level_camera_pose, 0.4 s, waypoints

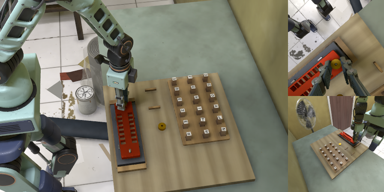R -77 1081 841, 0 100 0, 29 0 96, 26. Base. Camera 1162, 0 78 62, 100 0 0
R481770460500600500529500596026 B500500500

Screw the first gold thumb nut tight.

R481770460500600500592500539000
